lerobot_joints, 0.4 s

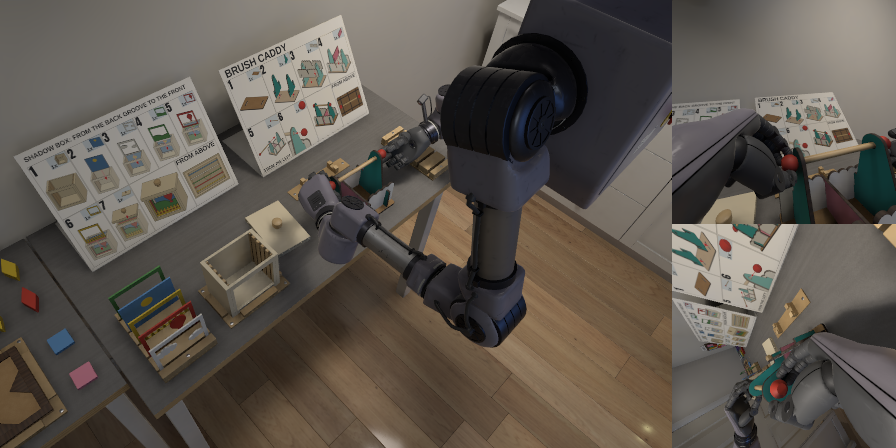R joints 1 7 76 85 -78 49, 398 -76 959, -14 94 30, 49 33 -81, 30, tips 15 24 124, 23 70 126, 5 69 125, -11 41 64, -27 38 58. L joints -22 -1 109 67 -32 -40, 404 109 963, 39 -62 -68, -87 0 -50, 16, tips 15 -32 124, 22 -65 125, 5 -61 125, -12 -43 56, -28 -40 51. Torso joints 729. Base. Camera -137 674 1828, 41 -46 -79, -70 -72 5
{"right_j1.pos": 1.4, "right_j2.pos": 7.4, "right_j3.pos": 76.4, "right_j4.pos": 85.3, "right_j5.pos": -78.2, "right_j6.pos": 48.8, "right_grip.pos": 32, "right_thumb_x.pos": 15.1, "right_thumb_y.pos": 24.1, "right_thumb_z.pos": 124.1, "right_index_x.pos": 22.5, "right_index_y.pos": 69.7, "right_index_z.pos": 125.6, "right_middle_x.pos": 5.0, "right_middle_y.pos": 69.2, "right_middle_z.pos": 125.3, "right_ring_x.pos": -11.4, "right_ring_y.pos": 40.8, "right_ring_z.pos": 64.1, "right_little_x.pos": -27.2, "right_little_y.pos": 38.2, "right_little_z.pos": 57.9, "left_j1.pos": -22.1, "left_j2.pos": -1.1, "left_j3.pos": 108.9, "left_j4.pos": 67.2, "left_j5.pos": -32.5, "left_j6.pos": -39.5, "left_grip.pos": 17, "left_thumb_x.pos": 14.7, "left_thumb_y.pos": -31.9, "left_thumb_z.pos": 124.4, "left_index_x.pos": 22.0, "left_index_y.pos": -64.7, "left_index_z.pos": 125.5, "left_middle_x.pos": 5.0, "left_middle_y.pos": -61.1, "left_middle_z.pos": 125.1, "left_ring_x.pos": -11.8, "left_ring_y.pos": -42.6, "left_ring_z.pos": 55.7, "left_little_x.pos": -27.7, "left_little_y.pos": -40.0, "left_little_z.pos": 50.7, "t1.pos": 729.4, "forward.pos": 0.0, "left.pos": 0.0, "turn_left.pos": 0.0}

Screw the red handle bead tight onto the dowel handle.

{"right_j1.pos": 4.1, "right_j2.pos": 8.8, "right_j3.pos": 67.3, "right_j4.pos": 101.7, "right_j5.pos": -74.4, "right_j6.pos": -10.0, "right_grip.pos": 31, "right_thumb_x.pos": 15.1, "right_thumb_y.pos": 23.8, "right_thumb_z.pos": 124.1, "right_index_x.pos": 22.1, "right_index_y.pos": 69.8, "right_index_z.pos": 125.6, "right_middle_x.pos": 5.0, "right_middle_y.pos": 69.3, "right_middle_z.pos": 125.3, "right_ring_x.pos": -11.4, "right_ring_y.pos": 40.4, "right_ring_z.pos": 66.2, "right_little_x.pos": -27.4, "right_little_y.pos": 38.0, "right_little_z.pos": 59.1, "left_j1.pos": -22.1, "left_j2.pos": -1.1, "left_j3.pos": 108.9, "left_j4.pos": 67.2, "left_j5.pos": -32.5, "left_j6.pos": -39.5, "left_grip.pos": 1, "left_thumb_x.pos": 19.3, "left_thumb_y.pos": -53.4, "left_thumb_z.pos": 116.9, "left_index_x.pos": 20.0, "left_index_y.pos": -45.2, "left_index_z.pos": 117.9, "left_middle_x.pos": 5.0, "left_middle_y.pos": -59.0, "left_middle_z.pos": 124.2, "left_ring_x.pos": -11.5, "left_ring_y.pos": -41.8, "left_ring_z.pos": 56.2, "left_little_x.pos": -27.3, "left_little_y.pos": -39.3, "left_little_z.pos": 51.2, "t1.pos": 729.4, "forward.pos": -0.1, "left.pos": 0.1, "turn_left.pos": 0.0}
